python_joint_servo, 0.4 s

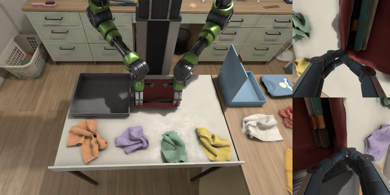R joints -37 -28 106 7 -88 36, 271 -110 54, 46 0 -89, 89 0 46, 0, tips 0 -6 146, 12 5 147, -12 5 148. L joints -38 -27 105 8 -88 37, 271 104 53, 46 0 -89, -89 0 -46, 0, tips 0 6 146, 12 -4 147, -12 -3 147. Torso joints 801. Base. Camera 780 -111 868, -55 4 -83, 3 100 3
right.servo_j([-0.641, -0.481, 1.842, 0.126, -1.536, 0.624])
right.gripper.move(0.000)
right.move_thumb(0.000, -0.006, 0.146)
right.move_index(0.012, 0.005, 0.147)
right.move_middle(-0.012, 0.005, 0.148)
left.servo_j([-0.665, -0.471, 1.834, 0.131, -1.537, 0.651])
left.gripper.move(0.000)
left.move_thumb(0.000, 0.006, 0.146)
left.move_index(0.012, -0.004, 0.147)
left.move_middle(-0.012, -0.003, 0.147)
torso.move(0.801)
base.move(0.000, 0.000, 0.000)

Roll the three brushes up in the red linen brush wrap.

right.servo_j([-0.927, -0.580, 1.841, 0.027, -1.287, 0.920])
right.move_thumb(0.000, 0.004, 0.141)
right.move_index(0.012, -0.004, 0.143)
right.move_middle(-0.012, -0.004, 0.143)
left.servo_j([-0.939, -0.566, 1.837, 0.036, -1.305, 0.933])
left.move_thumb(0.000, -0.004, 0.142)
left.move_index(0.012, 0.005, 0.143)
left.move_middle(-0.012, 0.005, 0.144)
